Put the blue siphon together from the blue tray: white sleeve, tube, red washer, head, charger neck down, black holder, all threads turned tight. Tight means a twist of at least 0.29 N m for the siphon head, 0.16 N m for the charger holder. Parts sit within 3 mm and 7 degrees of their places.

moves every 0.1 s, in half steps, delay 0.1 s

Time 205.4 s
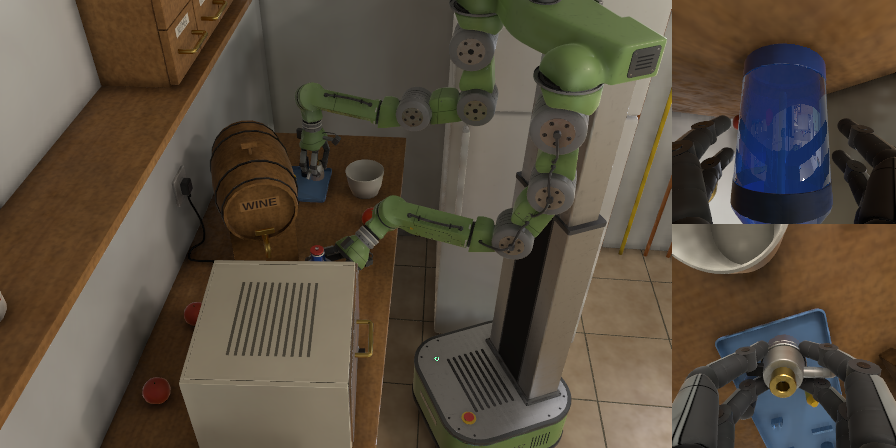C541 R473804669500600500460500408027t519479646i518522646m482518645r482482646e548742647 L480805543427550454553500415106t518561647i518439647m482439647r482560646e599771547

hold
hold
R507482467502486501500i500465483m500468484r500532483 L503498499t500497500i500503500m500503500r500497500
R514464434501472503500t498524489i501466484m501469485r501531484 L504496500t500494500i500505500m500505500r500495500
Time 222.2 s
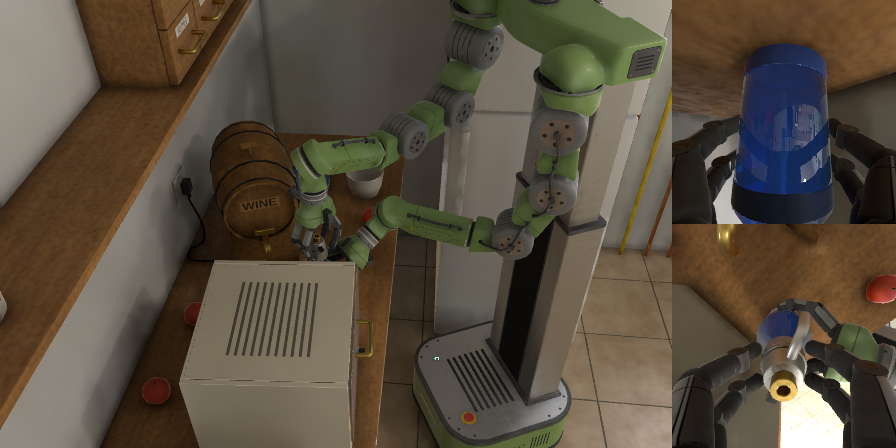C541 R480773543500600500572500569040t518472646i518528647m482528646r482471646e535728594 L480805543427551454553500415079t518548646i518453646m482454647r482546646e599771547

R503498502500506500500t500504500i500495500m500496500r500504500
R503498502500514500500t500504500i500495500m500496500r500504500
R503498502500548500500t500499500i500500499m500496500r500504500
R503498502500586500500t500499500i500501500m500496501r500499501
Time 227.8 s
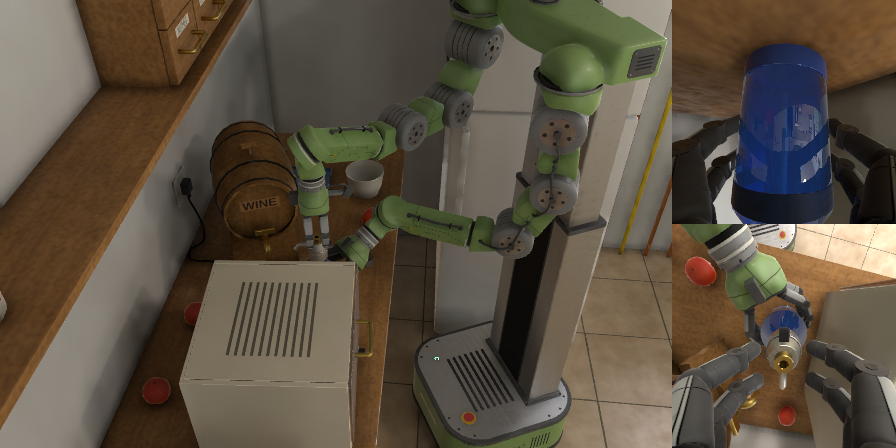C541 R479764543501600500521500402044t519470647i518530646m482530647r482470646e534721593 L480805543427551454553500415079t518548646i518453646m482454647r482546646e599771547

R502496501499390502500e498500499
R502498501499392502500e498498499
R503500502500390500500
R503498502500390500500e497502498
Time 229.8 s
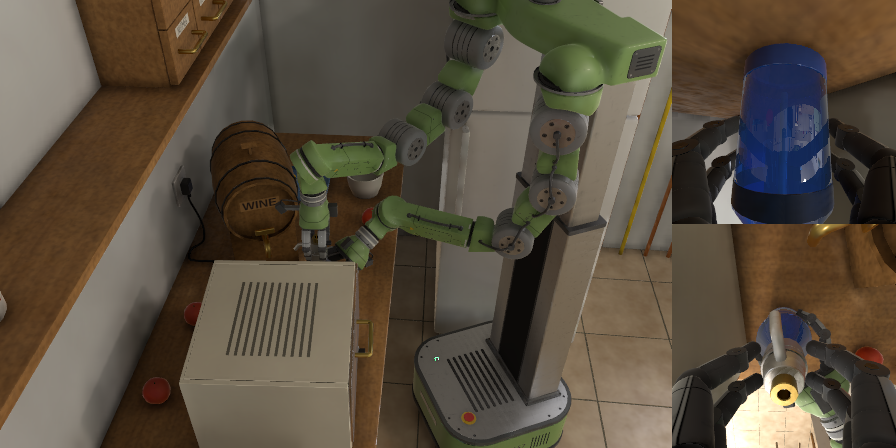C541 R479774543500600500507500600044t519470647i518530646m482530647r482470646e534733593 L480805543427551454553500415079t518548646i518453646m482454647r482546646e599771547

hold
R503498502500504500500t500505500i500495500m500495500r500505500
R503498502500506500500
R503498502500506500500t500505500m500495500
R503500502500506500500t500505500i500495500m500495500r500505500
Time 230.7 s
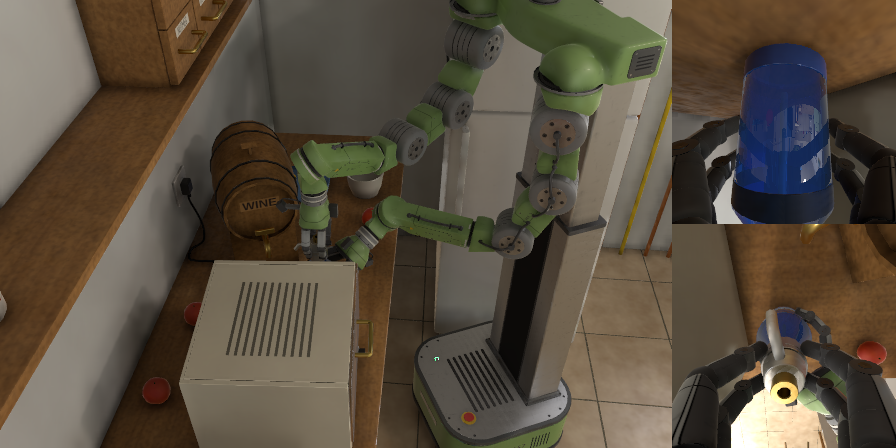C541 R480774543500600500516500599032t518477647i518524647m482523647r482477647e534732593 L480805543427551454553500415079t518548646i518453646m482454647r482546646e599771547

R502498501500604500500t500521492i500471489m500472488r500526489
R501498503499608502500t500521492i500471488m500472487r500527489
R501498503499608502500t500523490i500468485m500469485r500529486
R501496503500608500500t500526488i500465483m500466482r500532484
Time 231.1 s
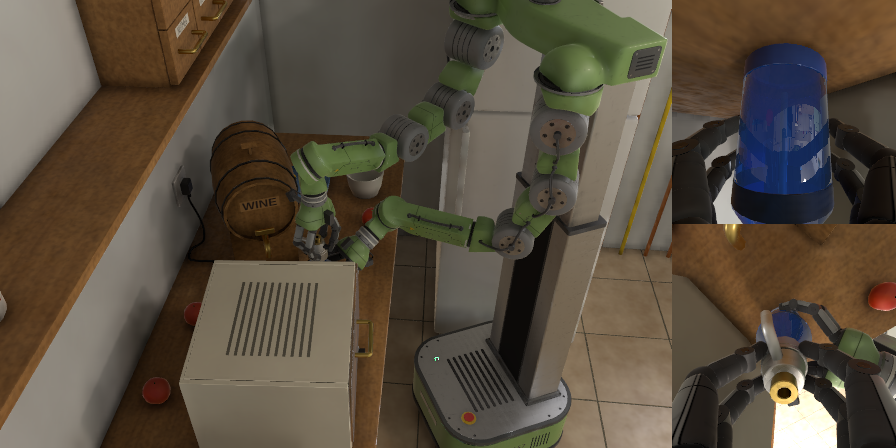C541 R480774543500600500574500568028t519478646i518522646m482520646r482480646e535730594 L480805543427551454553500415079t518548646i518453646m482454647r482546646e599771547

R501498503500610500500t499527488i500464482m500465482r500534483
R501498503500610500500
R503496504500608500500
R503496504500608500500
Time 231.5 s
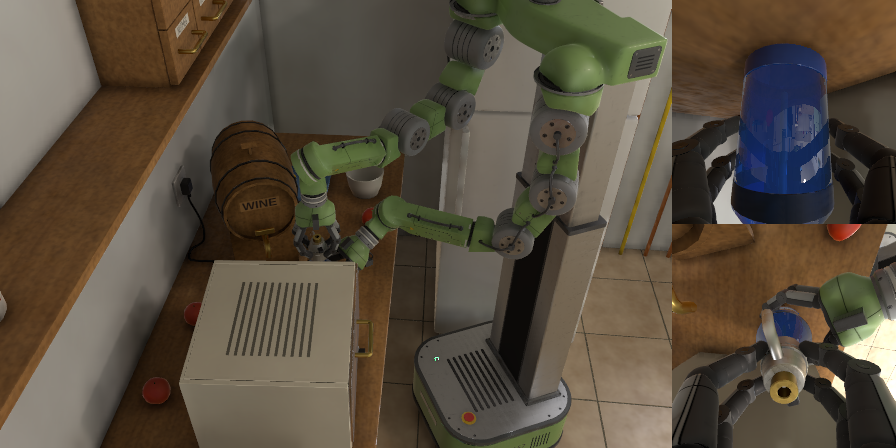C541 R480774543500600500600500497028t519479646i518522646m482520646r482481645e536725594 L480805543427551454553500415079t518548646i518453646m482454647r482546646e599771547

R503498504500608500500
R503498502500608500500
R503498502500610500500
R503498502500610500500e498488499
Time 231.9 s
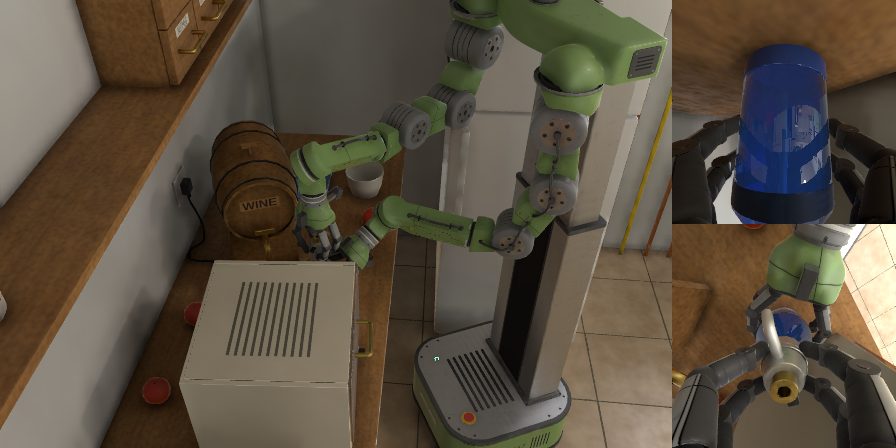C541 R480774543500600501569500428028t519479646i518522646m482520646r482481645e536721595 L480805543427550454553500415079t518548646i518453646m482454646r482546646e599771547

R502498501500608500500e498496499
R502498501500608500500e498502499
R503498502500608500500e498500499
R503498502500610500500e500500500
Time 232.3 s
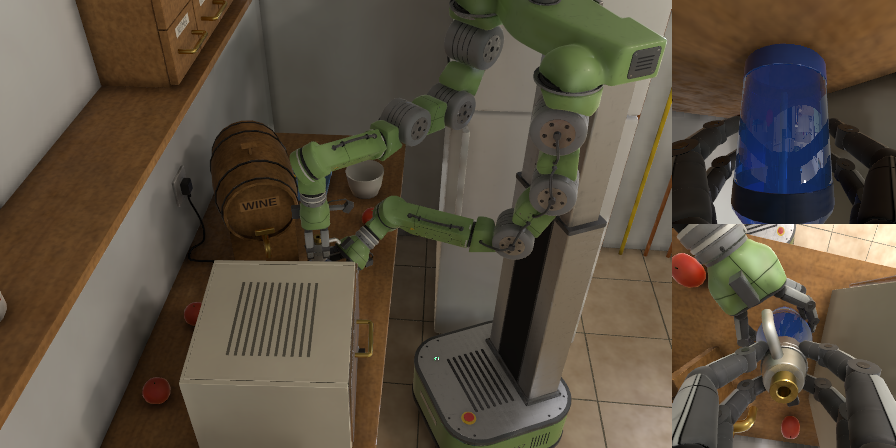C541 R479774543500600500498500400028t519479646i518522646m482520646r482481645e536720595 L480805543427550454553500415079t518548646i518453646m482454647r482546646e599771547

R504498500500608500500e498498499
R504498500500608500500e498498499
R504498500500608500500e498498499
R503498499500610500500e500500500
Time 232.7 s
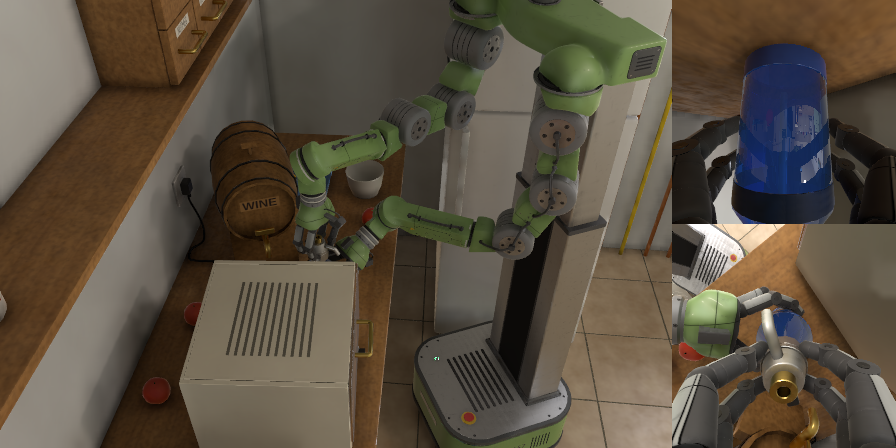C541 R480774543500600500429500430028t519479646i518522646m482520646r482481645e536720595 L480805543427551454553501415079t519548646i518453646m482454647r482546646e599771547

R503498499500610500500e498500499
R503496499500608500500e500500500
R503496499500608500500
R503498499500608500500e498500499 Le497498501
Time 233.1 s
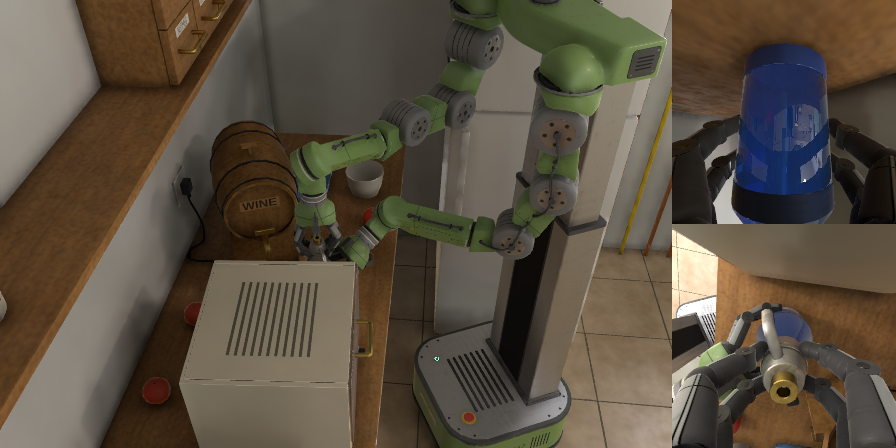C541 R480775543500600500400500500028t519479646i518522646m482520646r482481645e536720595 L480805543427551454553501415079t519548646i518453646m482454647r482546646e599771547

R503498499499610502500
R503496499499610502500e498504499 Le498498499
R503498499500610500500
R500498500500602500500
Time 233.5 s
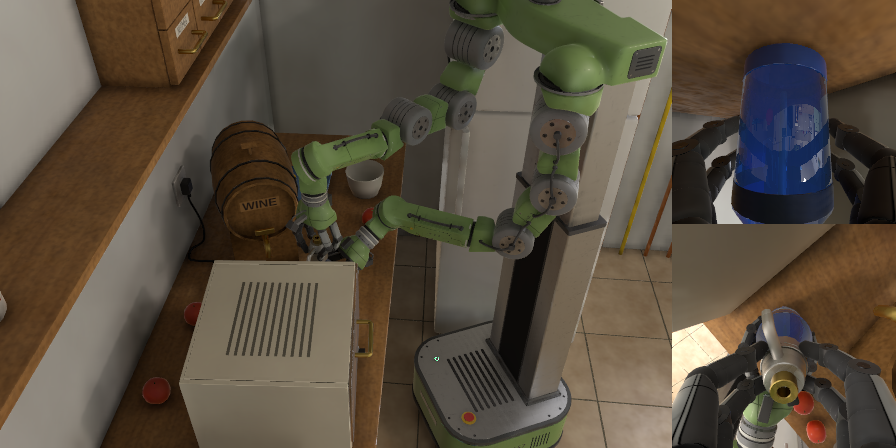C541 R480775543500600500429500571028t519479646i518522646m482520646r482481645e537720596 L480805543427551454553500415079t519548646i518453646m482454647r482546646e599771547

R500496500500564500500e497488498
R500496500500526500500
hold
hold
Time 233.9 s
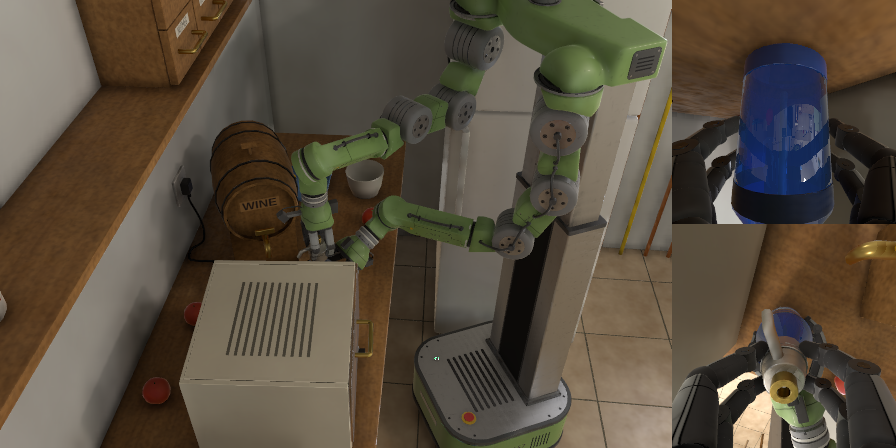C541 R480775543500600500471500596028t519479646i518522646m482520646r482481645e537718595 L480805543427551454553500415079t518548646i518453646m482454647r482546646e599771547

R502496501500496500500t499520492i501471488m501473488r501525489
R502496501500494500500t500507498i500490497m500490497r500509497
R502496501500492500500t500499500i500501500m500501500r500499500
R500490500499492502500t500499500m500501500
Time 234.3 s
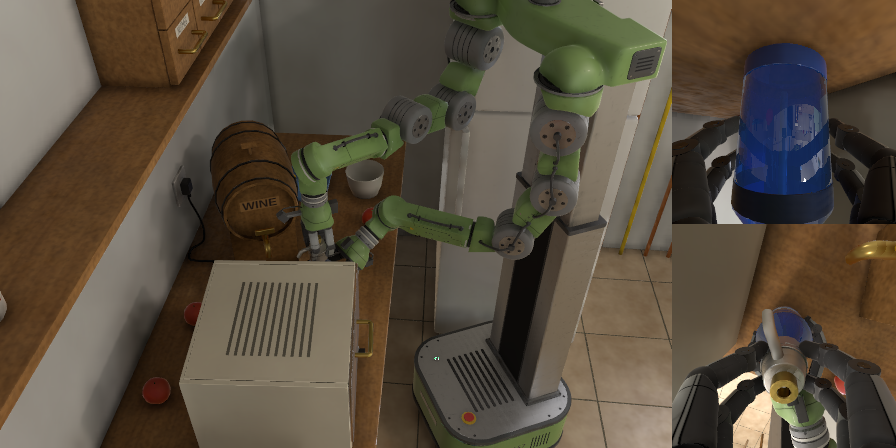C541 R480775543500600500469500595029t519478646i518523646m482520646r482480646e537718595 L480805543427551454553500415079t518548646i518453646m482454647r482546646e599771547

R499456502t500498500i500501500m500501500r500499500e495492497 Le500498500
R497426501500490500500t500498500i500501500m500501500r500499500e490476494
R499440502500458500500t500494500i500505500m500506500r500494500
R502476501500420500500t499494500i500505500m500507500r500493500
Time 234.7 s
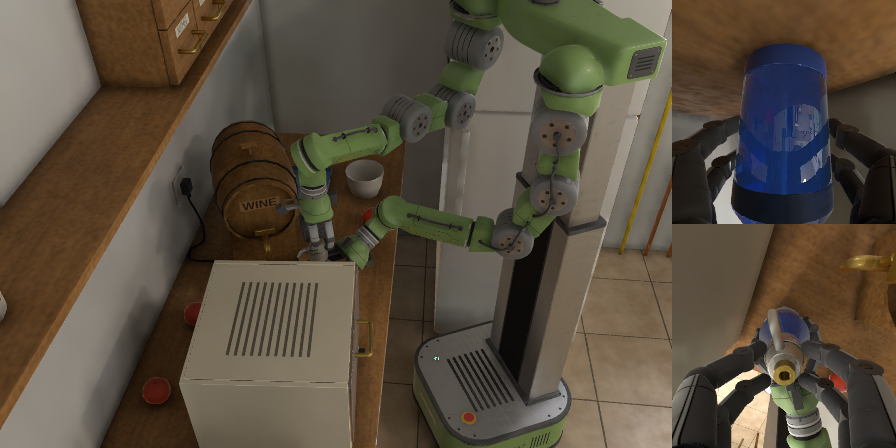C541 R479767543499600500465500594033t519476646i518525646m482523646r482478646e536716595 L480805543427551454553500415079t518548646i518453646m482454647r482546646e599771547

R503496502501400498500i500504500m500506500r500494501
R502498501500396500500r500496501
R503498502500396500500
R503500502500396500500i500501500
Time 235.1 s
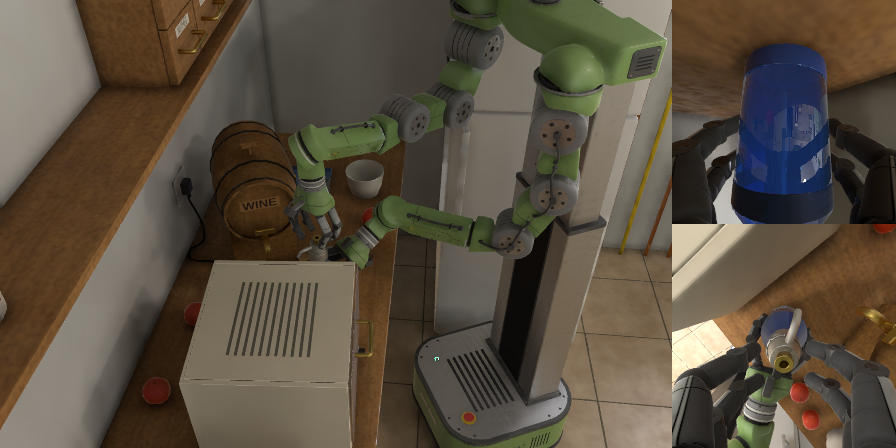C541 R479764543500600499416500554044t519470646i518529646m482530647r482471647e535717594 L480805543427551454553500415079t518548646i518453646m482454647r482546646e599771547

R503498502500396500500
R502498501500396500500e492522493 Le500498500
R502498501500396500500
R502500501500398500500e493510496
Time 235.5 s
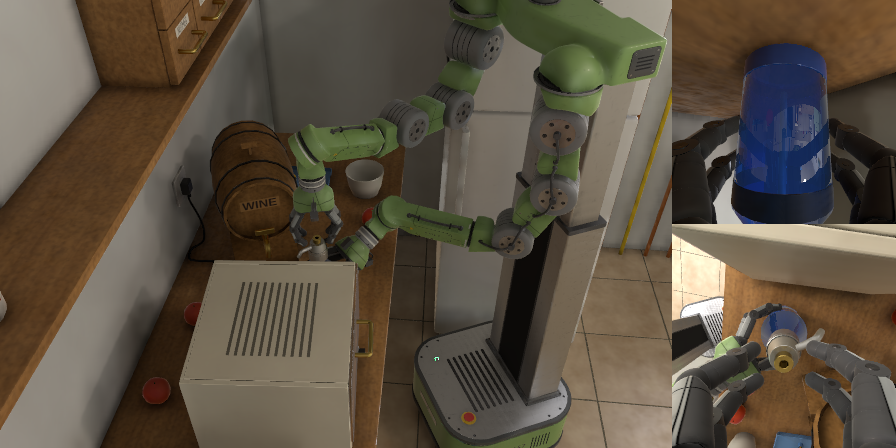C541 R479764543500600499402500482045t519470646i518530646m482530647r482470647e534721594 L480805543427551454553500415079t518548646i518453646m482454647r482546646e599771547

R503498502500398500500e497498498 Le497508501
R503498502500396500500
R503498502500396500500e498498499
R502498501500396500500 Li501537494m501535492r501463492
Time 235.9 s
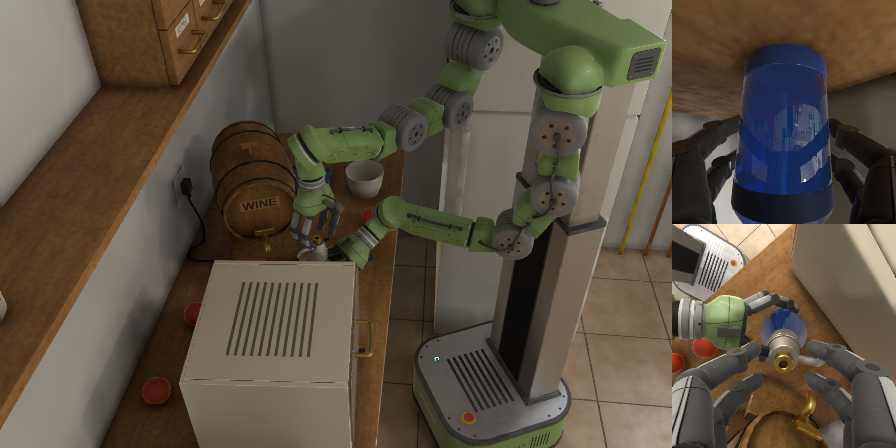C541 R479764543501600500440500420045t519470646i518530646m482530647r482470647e534722593 L480805543427551454553500415079t518548646i518453646m482454647r482546646e599771547

R501498503500396500500e497498498
R503500502500396500500e498496499 Le497506501
R503498502500396500500
R503506502500404500500e500504500
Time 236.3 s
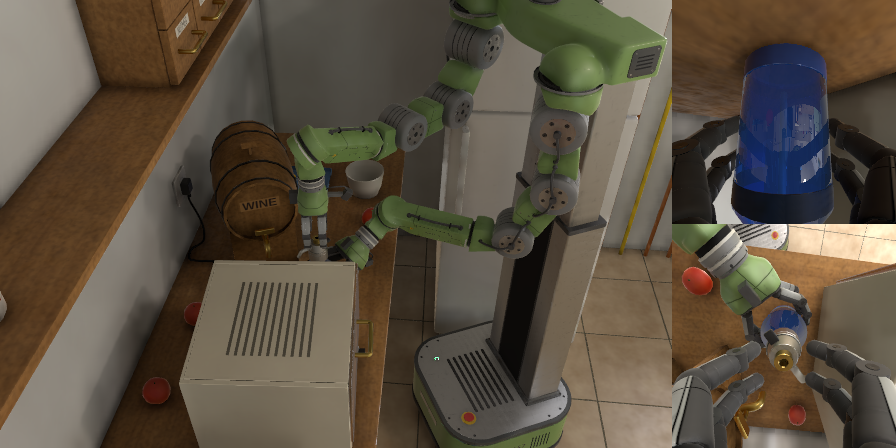C541 R479764543501600500509500400045t519470646i518530646m482530647r482470647e534722593 L480805543427551454553500415079t518548646i518453646m482454646r482546646e599771547

R502534501499438502500
R503568502500474500500
R503556502
hold
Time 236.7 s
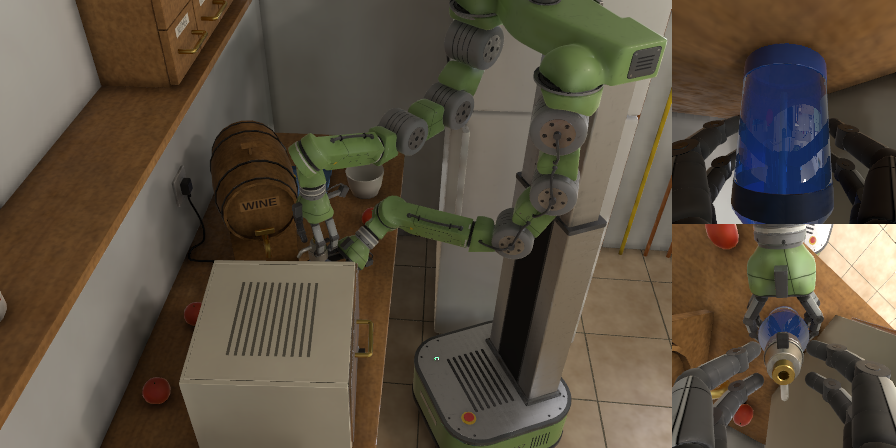C541 R479771543501600501553500415045t518470646i518530646m482530647r482470647e534727594 L480805543427551454553500415079t518548646i518453646m482454646r482546646e599771547

hold
R503498502
Rt500502500i500498500m500497500r500503500
R503498502499504502500t500504500i500496500m500495500r500505500
R505498503500506500500t500504500i500496500m500495500r500505500
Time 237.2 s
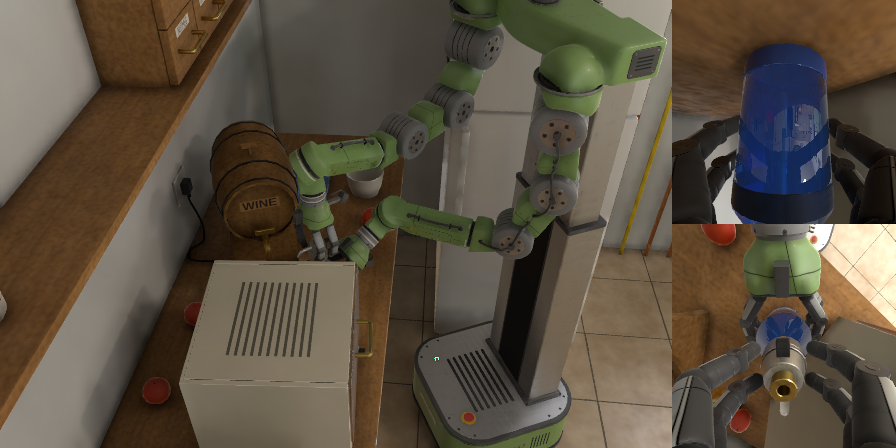C541 R479774543501600500553500415044t519470646i518530646m482530647r482470647e535728594 L480805543427551454553500415079t518548646i518453646m482454646r482546646e599771547

R505498503500506500500t500504500i500496500m500495500r500505500
R503498502500506500500t500504500i500496500m500495500r500505500
R502498501500506500500t500504500i500496500m500495500r500501500
R502498501500512500500t500504501i500496501m500500499r500499500
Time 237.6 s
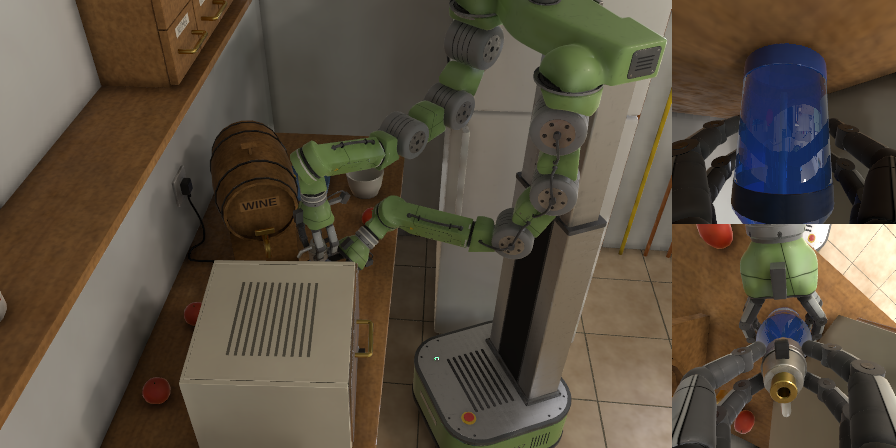C541 R480774543500600500550500413034t519476646i518525646m482524647r482476647e535728594 L480805543427551454553500415079t518548646i518453646m482454646r482546646e599771547

R502498501500546500500t500499500i500496500m500501499
R503498502500582500500t500501499i500499499m500497499r500503499
R503500502500602500500t500512496i500486495m500482495r500518494
R501500503500604500500t500522492i500472488m500469488r500532487
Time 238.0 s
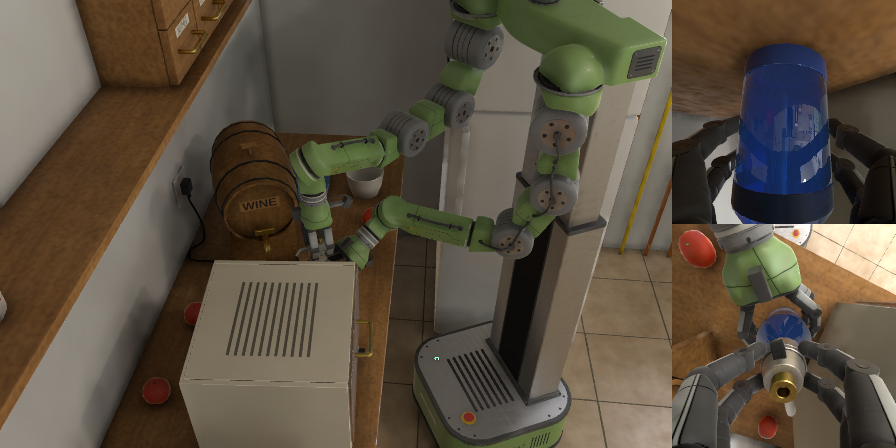C541 R480774543501600500520500402030t519476647i518522647m482524646r482475647e535726594 L480805543427551454553500415079t518548646i518453646m482454646r482546646e599771547

R501500503500604500500t500523491i500470486m500467485r500533485
R503502504500604500500t499519492i500473487m500470486r500530486
R503502504500606500500t499519491i500471485m500469485r500531485e502488501
R501502503500606500500t499519491i500470485m500468485r500532485
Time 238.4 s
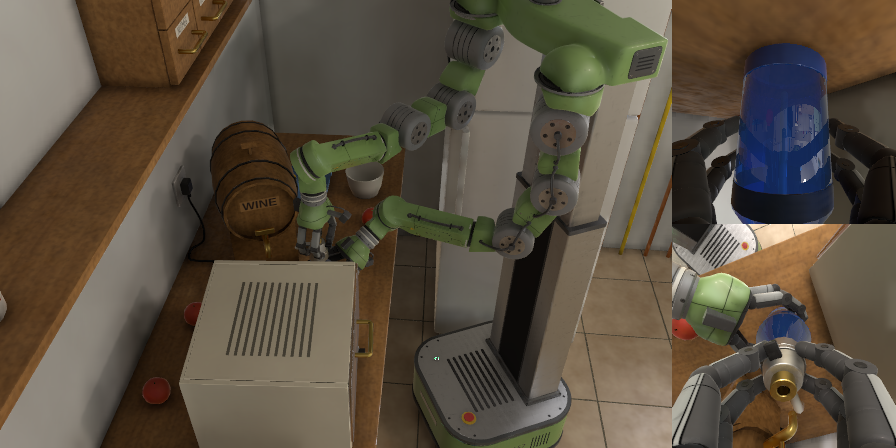C541 R480774543500600500449500414021t519482645i518519645m482520645r482479646e536722595 L480805543427551454553500415079t518548646i518453646m482454646r482546646e599771547

R501502503501604498500t499520491i500469484m500467484r500533484
R503502504501598498500t499521490i500468483m500466483r500535483e498488499
R503502504500564500500t499522489i500467482m500465482r500536481
R503502504500526500500
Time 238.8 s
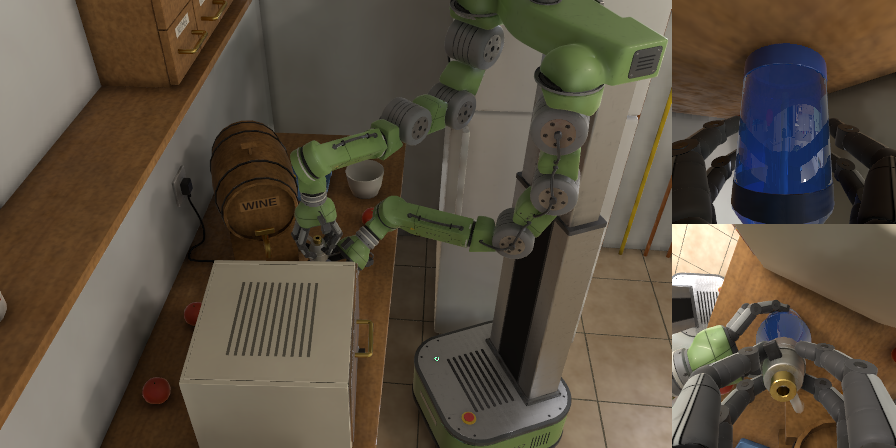C541 R480774543500600500404500471020t519482645i518518645m482520645r482479646e536719595 L480805543427551454553500415079t518548646i518453646m482454646r482546646e599771547

hold
hold
R503502504499544497500e497504501
R503502504499582497500
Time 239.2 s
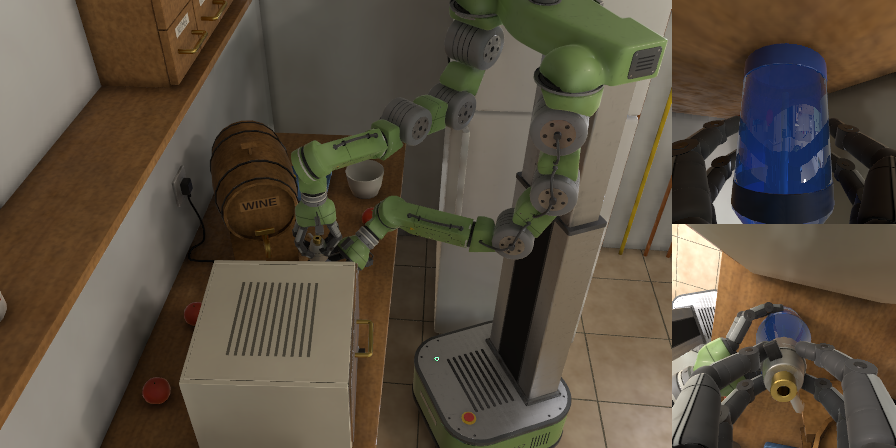C541 R480774543499600500401499483020t519483645i518519645m482520645r482479646e536719595 L480805543427551454553500415079t518548646i518453646m482454646r482546646e599771547

R503502504499566497500
hold
R503502504500506500500
hold
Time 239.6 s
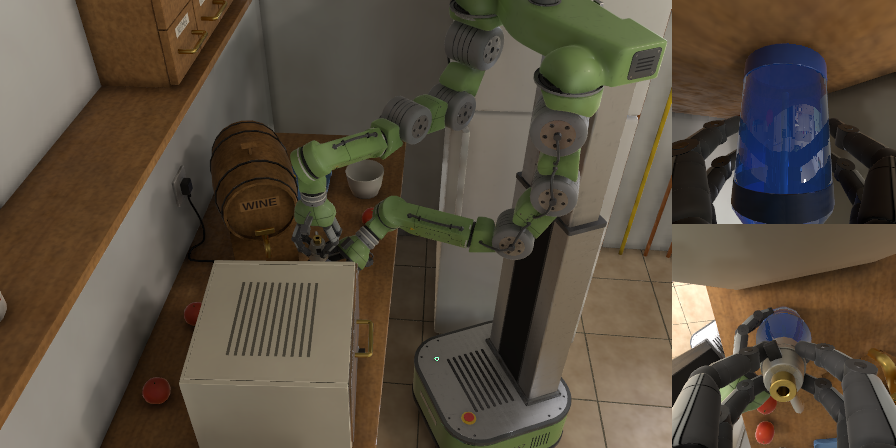C541 R480774543500600500403500522020t519483645i518518645m482520645r482479646e536718595 L480805543427551454553500415079t518548646i518453646m482454646r482546646e599771547

hold
R503502502498544499500e496512500 Le497498501
R503502502498582499500
R503502502498568499500
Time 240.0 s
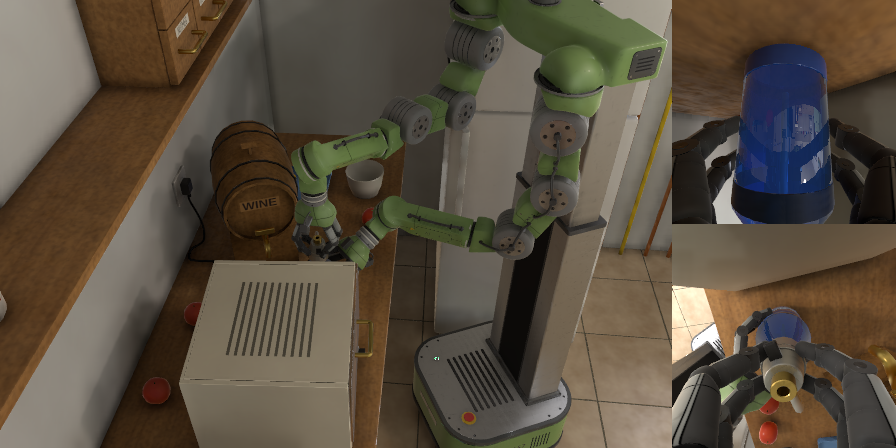C541 R480774543499600500406499533020t519483645i518518645m482520645r482480646e537719595 L480805543427551454553500415079t518548646i518453646m482454646r482546646e599771547

hold
R503502502
hold
Rt499516493i500474488m500472488r500528488
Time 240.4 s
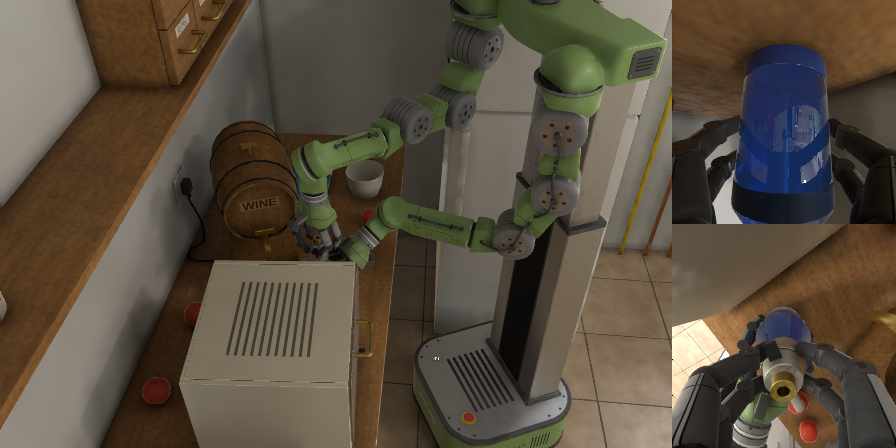C541 R480774543499600500419499559020t519483645i518518645m482520645r482479646e537718595 L480805543426551455552500414079t518548646i518453646m482454646r482546646e599771547

R502502501498500499500t500506498i500491497m500490497r500510497
R502502501498498499500t500499500i500501500m500501500r500499500
R503502502499502497500t500499500
Rt500499500i500502500m500502500r500498500
R503502502498500499500t500498500i500502500m500502500r500497500
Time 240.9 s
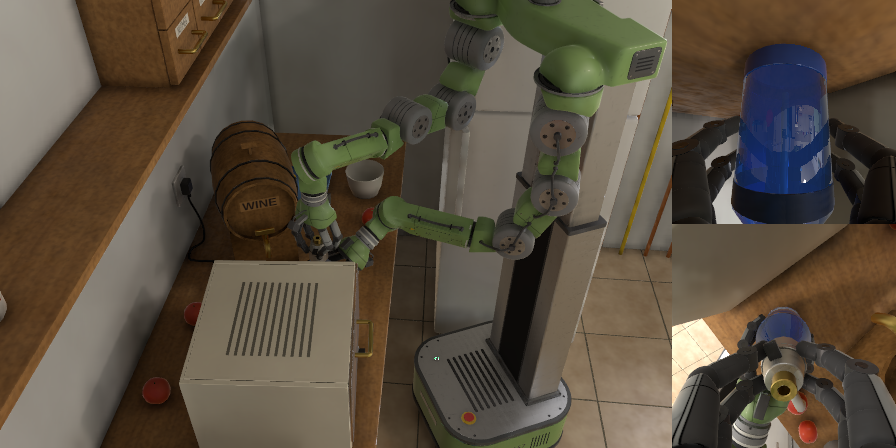C541 R480774543500600500419499558024t520481645i518520645m482522646r482478646e536718595 L480805543427551455552500415079t518548646i518453646m482454646r482546646e599771547

Rt500494500i500506500m500506500r500494500
Rt499490501i500510501m500509501r500491501
R503494502500502500500t499489501i500511501m500510501r500494501e497506498 Le499498502
R503458504t499495501i500506501m500504501r500497500e498496499
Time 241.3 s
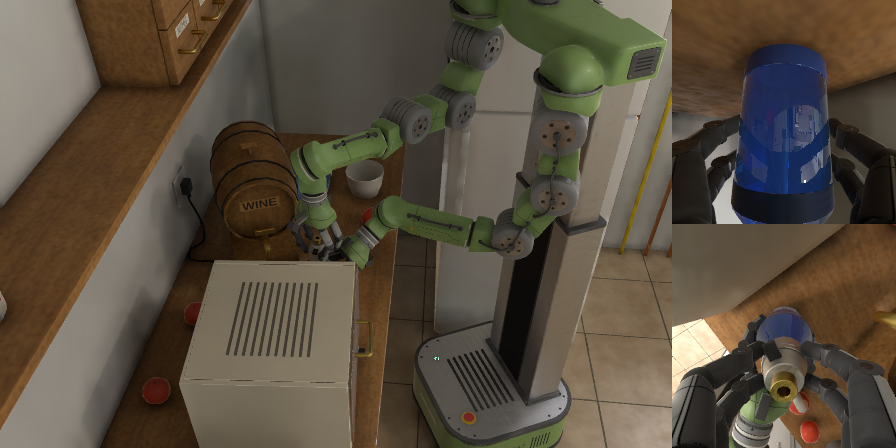C541 R480774543500600500419500559035t519474646i518526646m482527646r482472646e537718595 L480805543427551454553500415079t518548646i518453646m482454646r482546646e599771547

R507424513497498501500i500501500e499482506
R517418544490488506500i500499500m500498500 Le497504501
R532436578484480507500m500499500
R541460603482472508500
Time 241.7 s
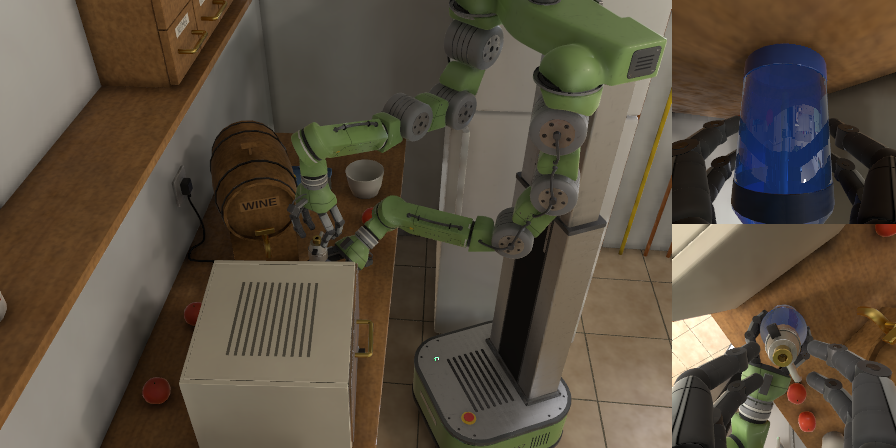C541 R481762546498600496418500557046t518469647i518531646m482531647r482470646e538718599 L480805543427551454553500415079t518548646i518453646m482454646r482546646e599771547

R538474613480470507500e557546591 Le500498500
R530498618484468505500e545560580 Le500496500
R522514617489466503500e534560570 Le500496500
R512528614495466502500e529546559 Le500496500
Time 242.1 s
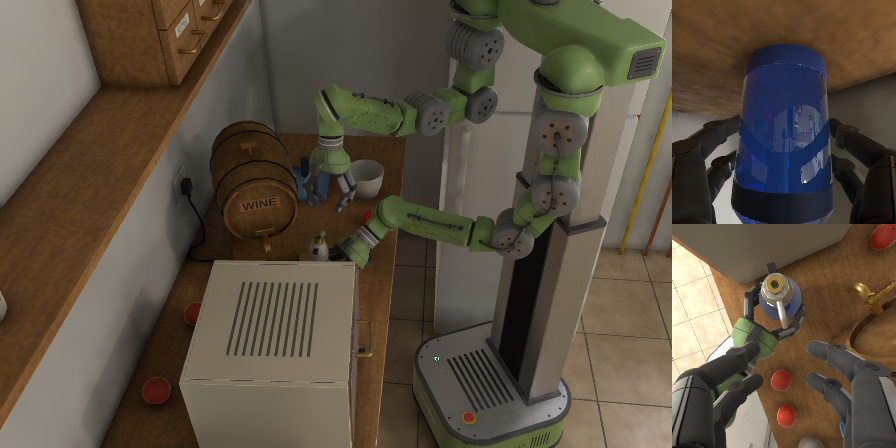C541 R488757568494598482408502539045t518469647i518531646m482531647r482470646e550728617 L480805543427551454553500415079t518548646i518453646m482454646r482546646e599771547

R507538611497468501500
R504542612498468499500
R506542613498468499500
R506540613500468500500 Le497510501
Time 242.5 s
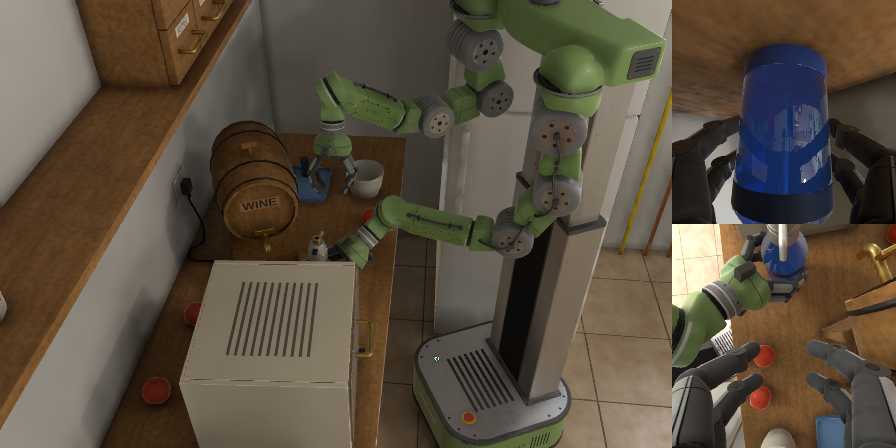C541 R489763591497597476401501517045t518469647i518531646m482531647r482470646e557736629 L480805543427551454553500415079t518548646i518453646m482454646r482546646e599770547

R505540610500470500500
R504540608500470500500
R503542609498470499500
R503540609498470499500
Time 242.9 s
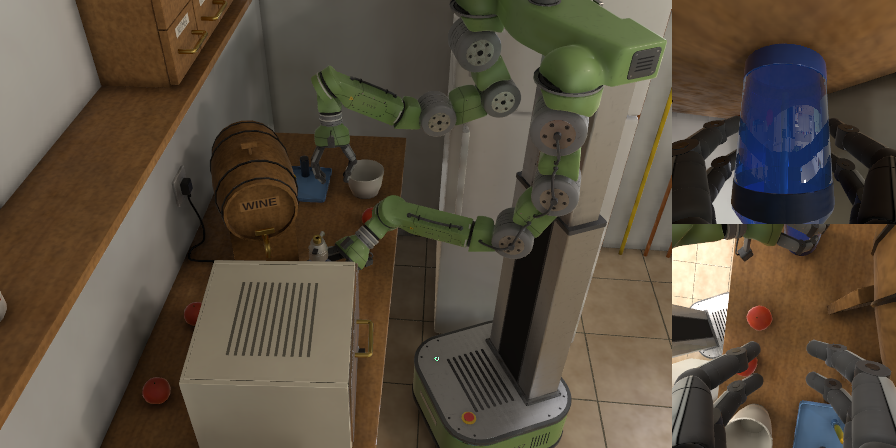C541 R490772614503597475400501495045t518469647i518531646m482531647r482470646e560739636 L480805543427551454553500415079t518548646i518453646m482454646r482546646e599771547

R505540610499468502500
R505538610499468502500
R504540608500470500500
R497540608502468501500
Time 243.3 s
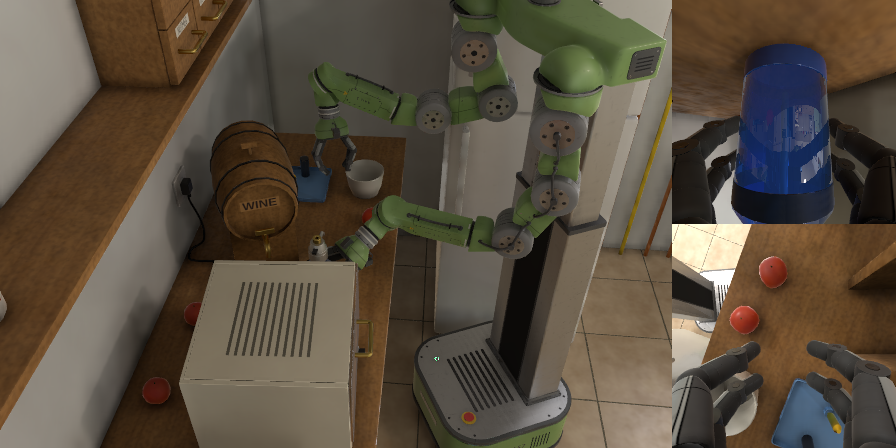C541 R490780637508596474404501472045t518469647i518531646m482531647r482470646e559740641 L480805543427551454553500415079t518548646i518453646m482454646r482546646e599771547

R485540604503466504500
R462538589508464507500e448512531 Le500498500
R440536570511464509500e440510526 Le500496500
R419532546516464513500e433508518 Le500496500
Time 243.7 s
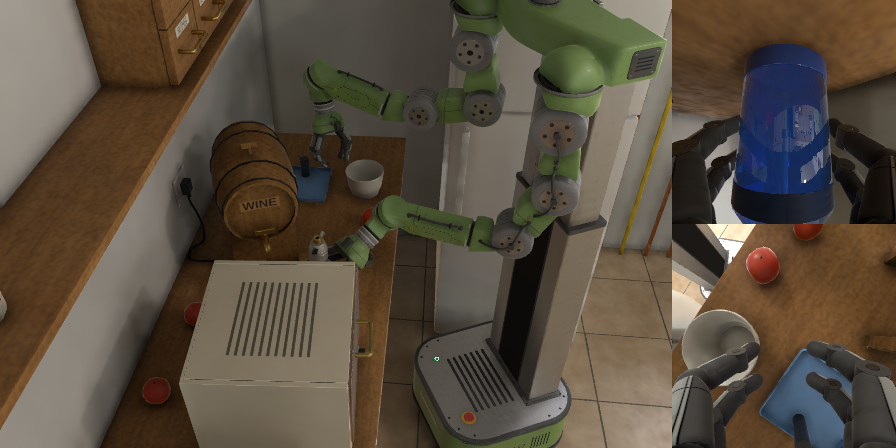C541 R487789658513596477413499450045t518469647i518531646m482531647r482470646e551742648 L480805543427551454553500415079t518548646i518453646m482454646r482546646e599771547

R407528531518466517500
R401526522520468518500
R400524520518468517500
R406522516518470517500
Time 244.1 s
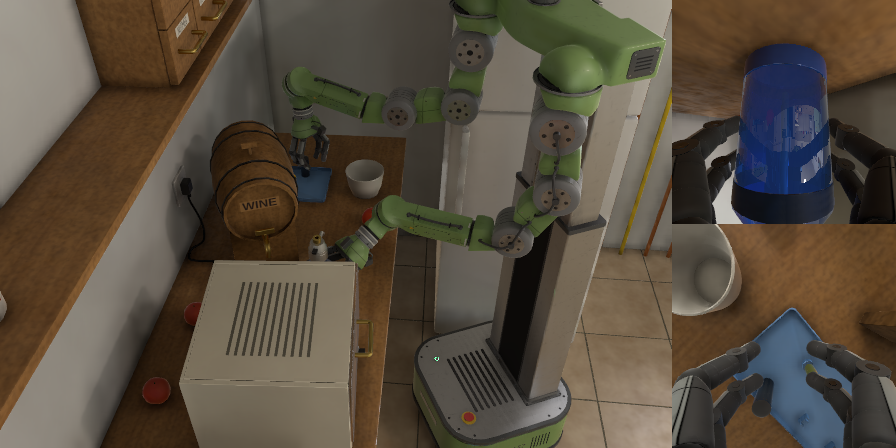C541 R469796667509599489428499430045t518469647i518531646m482531647r482470646e537744651 L480805544427551454553500415079t518548646i518453646m482454646r482546646e599770547

R421518515516474516500
R452508508510484510500
R482500499505494507500
Le496508503
